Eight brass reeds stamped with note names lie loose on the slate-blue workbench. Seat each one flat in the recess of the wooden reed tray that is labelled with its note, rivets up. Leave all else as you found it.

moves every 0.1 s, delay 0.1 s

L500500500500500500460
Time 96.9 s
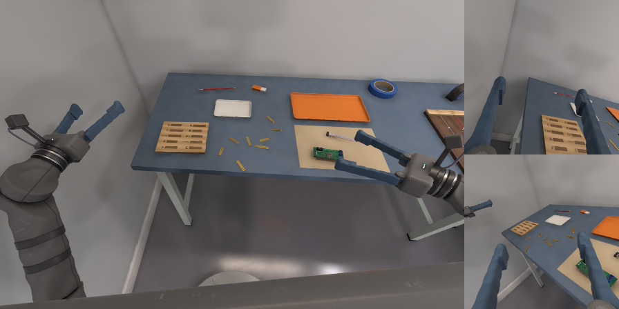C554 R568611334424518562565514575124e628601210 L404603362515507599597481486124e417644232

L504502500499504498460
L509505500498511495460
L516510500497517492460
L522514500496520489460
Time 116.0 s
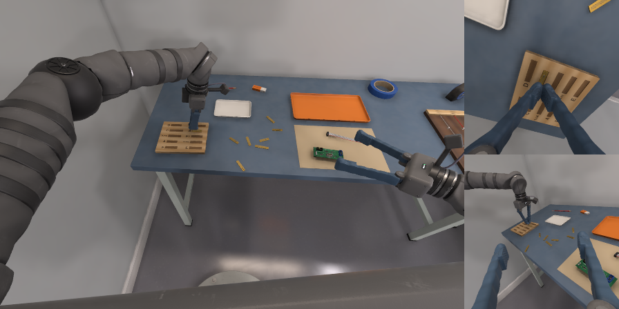C554 R568611334424518562565514575124e628601210 L460649386481598496521501402000e427560323

L539499490507462485500
L538501490509462485500
L538501490511462487500
L538502489512462488500
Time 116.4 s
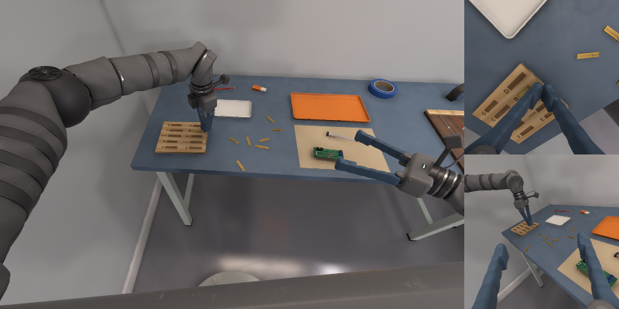C554 R568611334424518562565514575124e628601210 L472648383499600500561501421000e419563321

L537503490513462489500
L533504490514462491500
L529504491515462492500
L521505493515465494500
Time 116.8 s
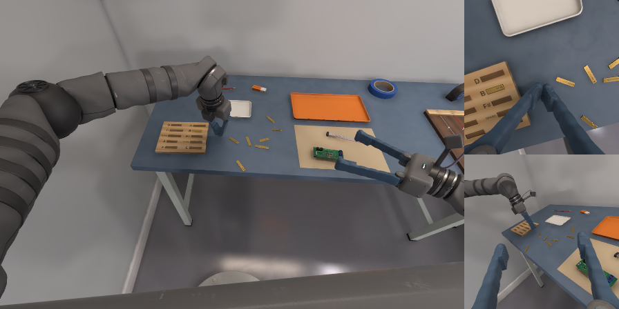C554 R568611334424518562565514575124e628601210 L485649379508598518590501456000e414569319

L514505495513470496500
L507504497509481498500
L504502499504490499500
hold
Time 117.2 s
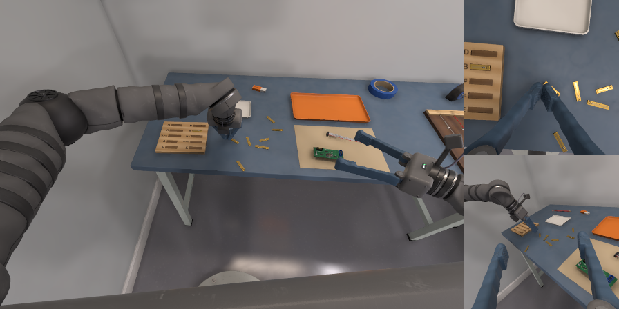C554 R568611334424518562565514575124e627601210 L491651377503594535600500491000e415572319

L500500500500499500500
hold
hold
L509501504
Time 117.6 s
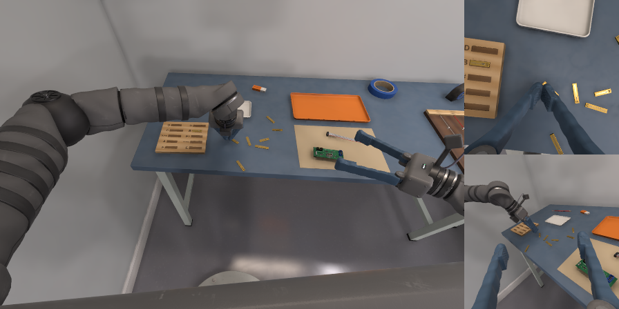C554 R568611334424518562565514575124e628601210 L491651377502593536600500494000e416573319

L520501508
L533504511
L538506513
L535508512
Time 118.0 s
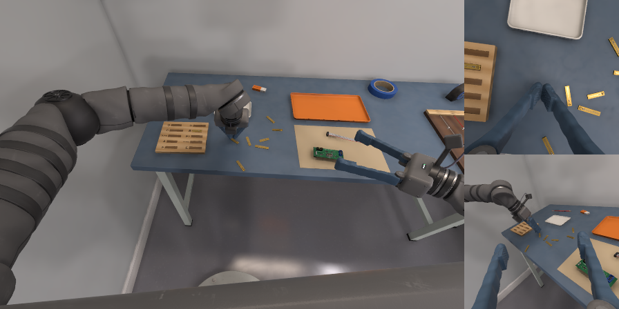C554 R568611334424518562565514575124e628601210 L497651379502593536600500494000e422573320

L527509510
L516512506
L508514502
L504512495
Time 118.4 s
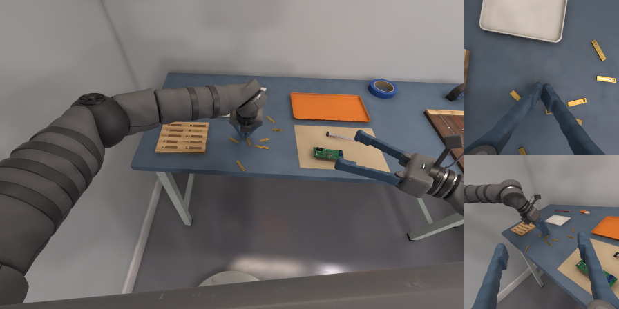C554 R568611334424518563565514575124e628601210 L507654383502593536600500494000e434576321

L504507487500500500500
L506507477e498498501
L507507467498500500500e497494501
L509507458497500500500
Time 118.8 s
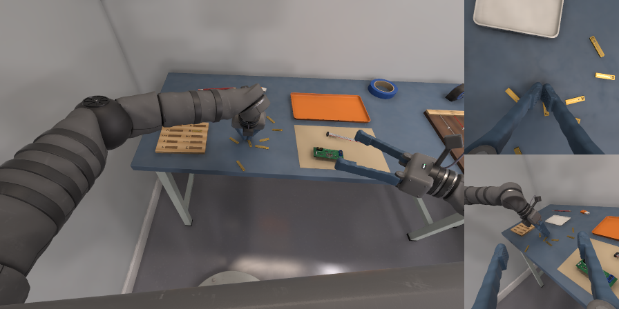C554 R568611334424518562565514575124e628601211 L508656381502593537600500494000e434576320

L509507453497500501500
L510507452497500501500
L509508454496500501500
L508508461
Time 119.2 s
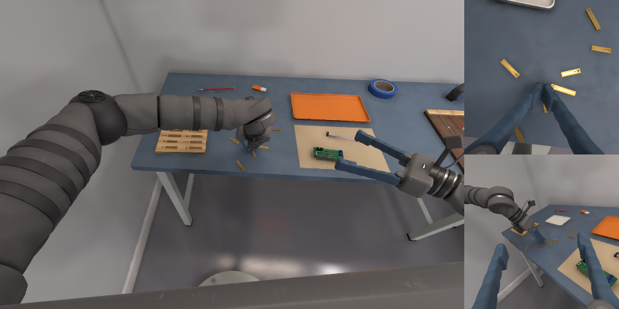C554 R568611334424518562565514575124e628601211 L512656367502594535600500494000e433574321

L506506469
L503501480
L500496492
L495495513
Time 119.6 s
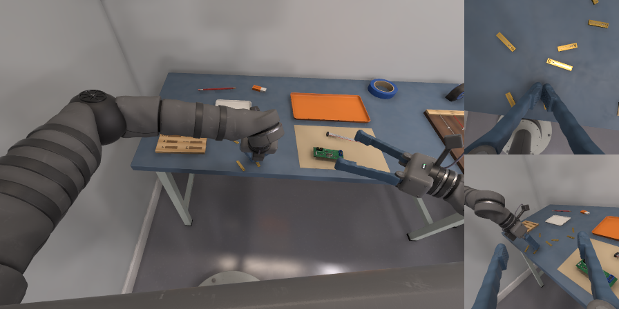C554 R568611334424518562565514575124e628601211 L514656357502594533600500494000e433574321

L491496531501500500500
L491502531
L495508517
L500507499
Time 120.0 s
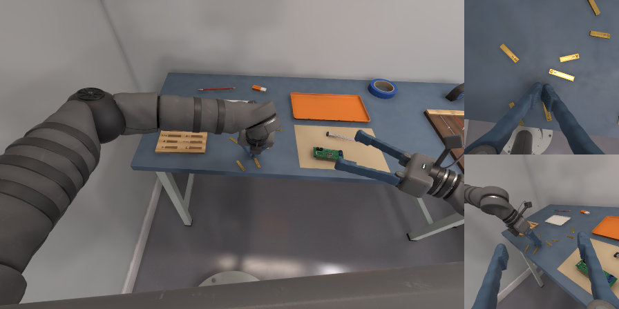C554 R568611334424518562565514575124e628601210 L512655363502594533600500494000e433573321

L504504489
L508501483500500500500
L512501480
L513501479499500500500e511496501
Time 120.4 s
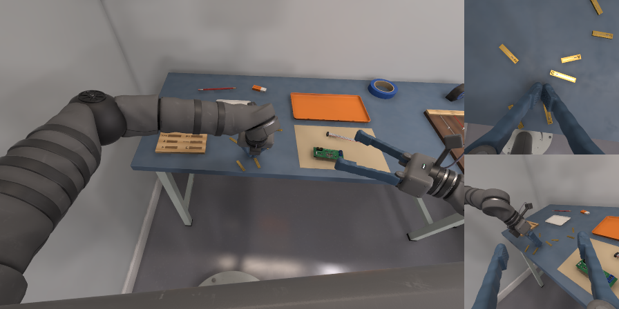C554 R568611334424518562565514575124e628601210 L513656362502594533600500494000e433574321

L512502481e511491502
L509502484
L506501489
L504495492
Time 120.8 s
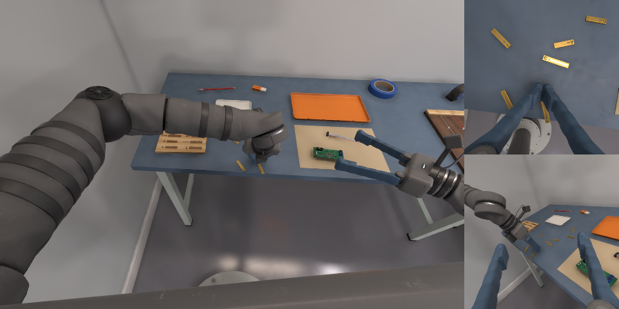C554 R568611334424518562565514575124e628601210 L517656356502594533600500494000e436572321

L503489495498500500520
L502487494494500500500
L502490487489500501500
L503497474483500501500
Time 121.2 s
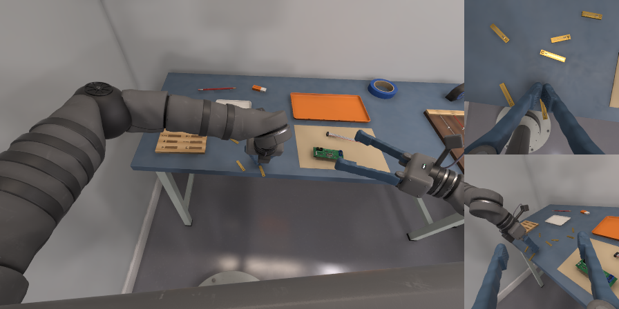C554 R568611334424518562565514575124e628601210 L518654353502595531600500494000e437570322

L505501463480500501500
L505505462480500501500
L504507469483500501500
L502506481488500501500
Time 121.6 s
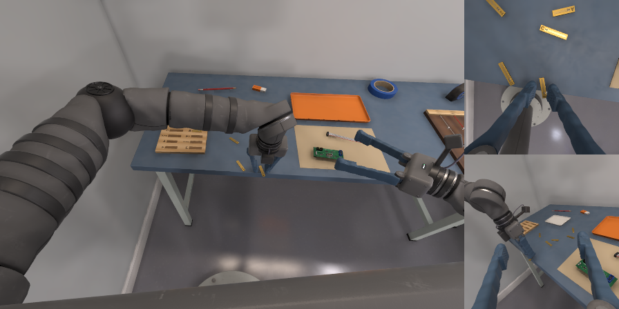C554 R568611334424518562565514575124e628601210 L519654343501599510600500494020e438570322

hold
hold
hold
hold
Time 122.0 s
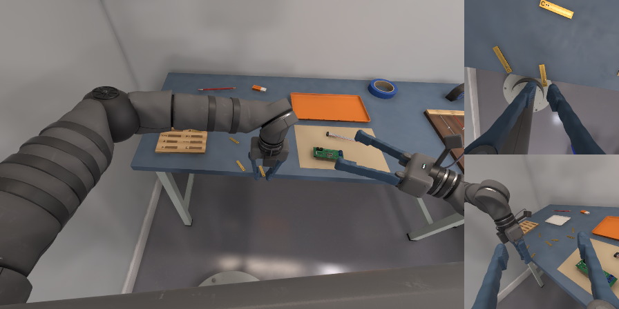C554 R568611334424518562565514575124e628601210 L520655338500600500600500494020e440572321

L496497507505497500480
L492495516511494500500
L487494525517490500500
L485496529520489500500
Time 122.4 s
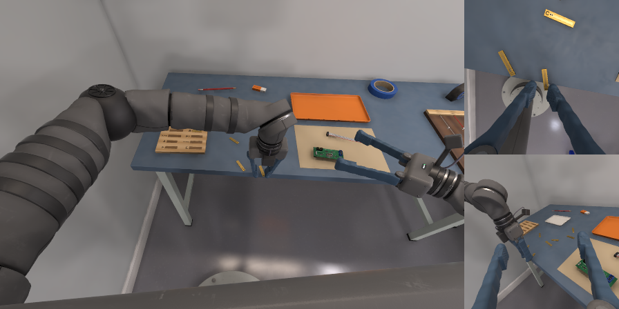C554 R568611334424518562565514575124e628601210 L518654341500600507600500499019e439571321

L486500527519489501500
L489504521517490501500
L494509513511493501500
L499511506506498501500
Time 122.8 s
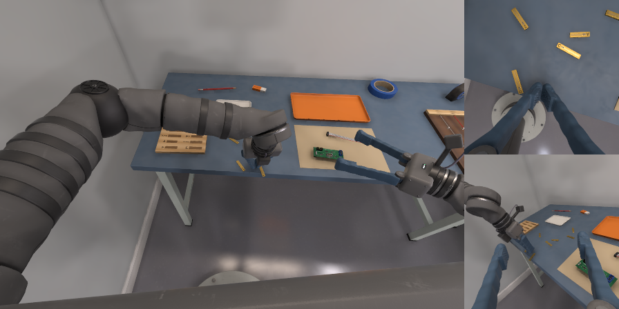C554 R568611334424518562565514575124e628601210 L513654349497596528599500512000e436569322

L505509504502506500500
L510504503501513500500
L513502503501519500500
L513501503501520500500
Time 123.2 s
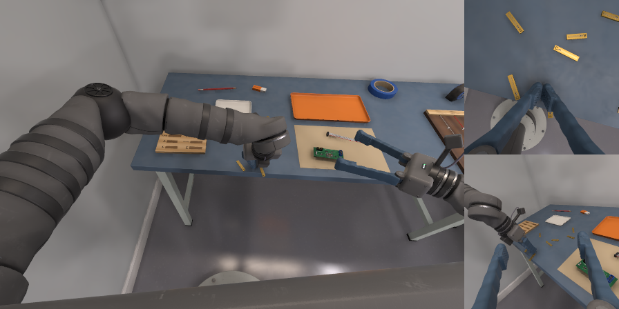C554 R568611334424518562565513575124e628601211 L515656351499595531600500504000e437571322

L508496502500515500500
L502491502500507500500
L501489508500500500500
L504491514500497499500
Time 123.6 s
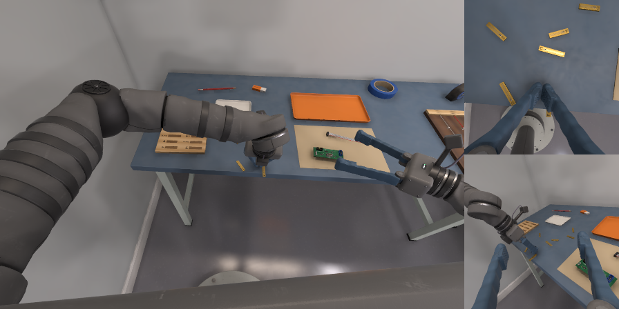C554 R568611334424518562565514575124e628601210 L517655352503595532599501488000e436569322

L507495521501496499500
L507497522501496500500
L506499516501497500500
hold
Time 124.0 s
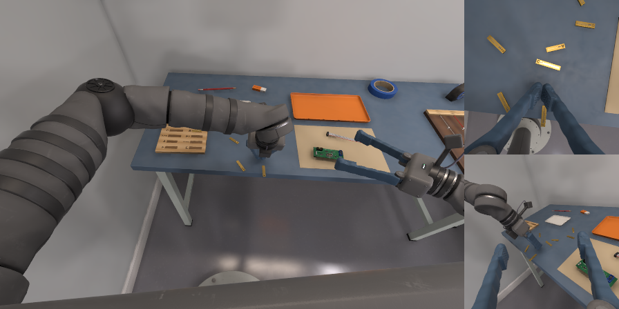C554 R568611334424518562565514575124e628601210 L519653358502595532600500493000e439568322

hold
L500500500
hold
hold
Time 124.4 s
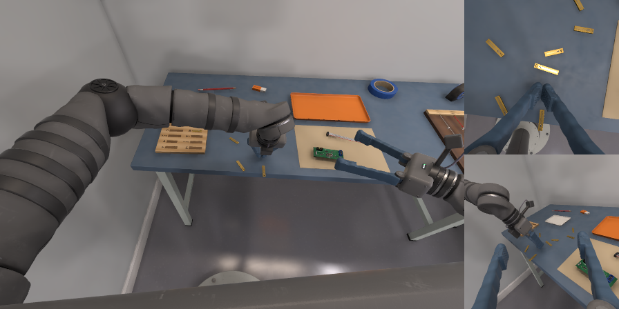C554 R568611334424518562565514575124e628601210 L520653360502594533600500494000e440569322

L500496500
L500491499499500500520
L501487492496500500500
L501487483492500501500
L502494469488500501500
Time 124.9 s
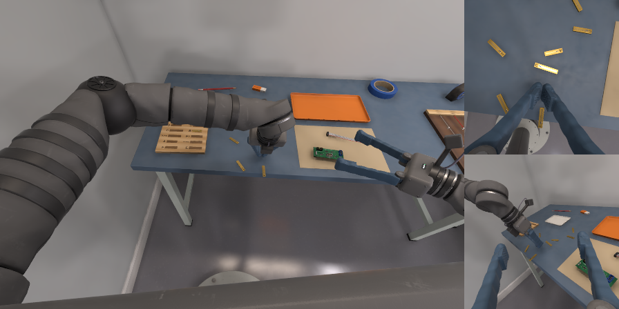C554 R568611334424518562565514575124e628601210 L520651359502595531600500494000e440567322

L502502459486500501500
L503510455484500501500
L502514459484500501500
L502515469485500501500
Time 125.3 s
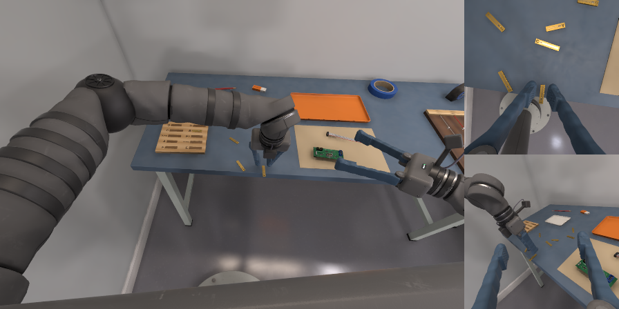C554 R568611334424518562565514575124e628601210 L521650347501599517600500494020e440567322

L501513479487500501500
L501509489491500501500
L501504495
hold
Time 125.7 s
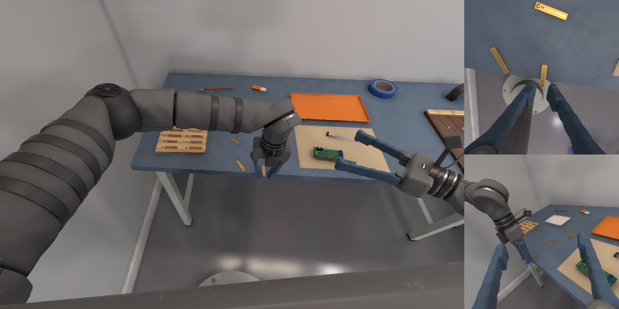C554 R568611334424518563565514575124e628601210 L521655338500600501600500494020e441571321

hold
hold
L500506500
L499511500
L499511500
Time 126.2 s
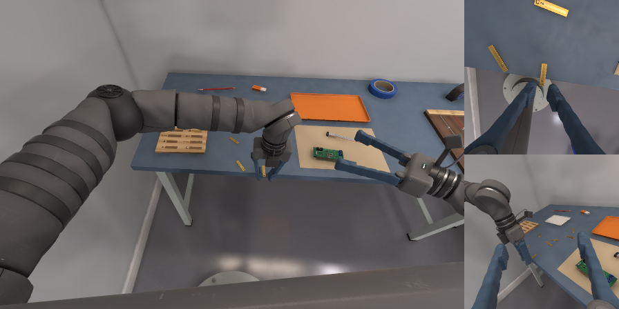C554 R568611334424518562565514575124e628601210 L521655338500600500600500494020e442571321

L500507501500500500488
hold
L500501501
hold
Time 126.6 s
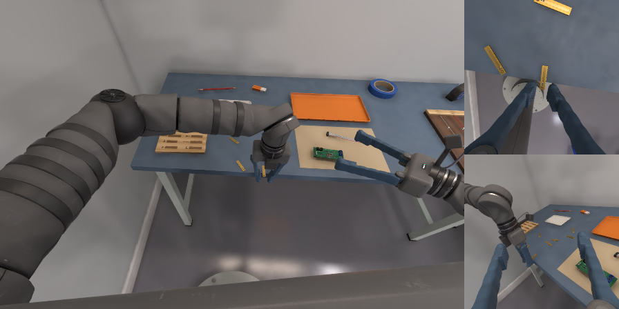C554 R568611334424518562565514575124e628601210 L521658338500600500600500494020e442573321

hold
hold
L500499500
L500497500
L499494500500501500500
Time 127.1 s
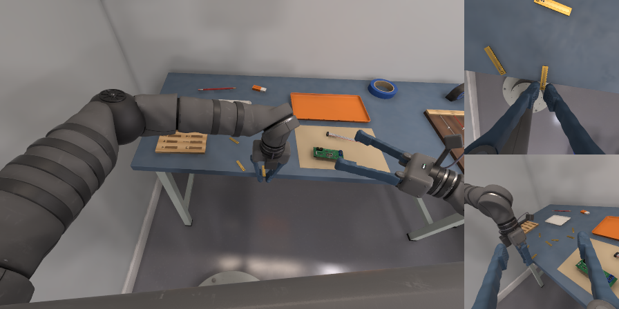C554 R568611334424518562565514575124e628601210 L521658338500600500600500494008e442573321

L494489502499506500500
L486485505498513500500
L473484511497519500500
L460486515496524501500
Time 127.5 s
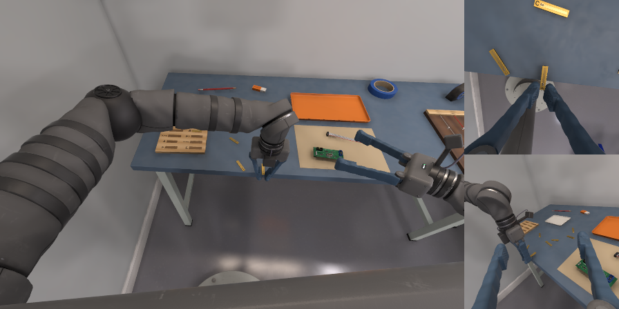C554 R568611334424518562565514575124e627601210 L519655338500600499599500488008e440571322

L449488519496526501500
L443490520496527502500
L440492521496527502500
L439494521496527502500
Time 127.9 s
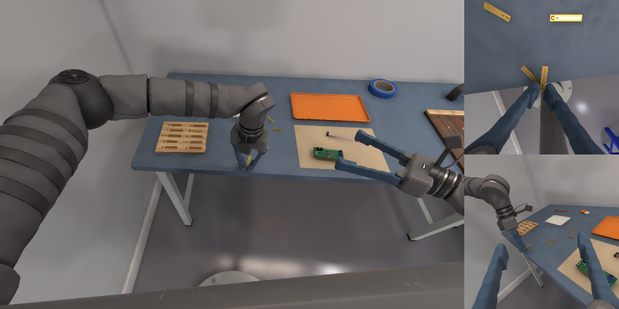C554 R568611334424518562565514575124e628601210 L504651344498600495591500459008e428564322

L438496521497527502500
L438497521497527503500
L438497521497527503500
L439498521497527504500
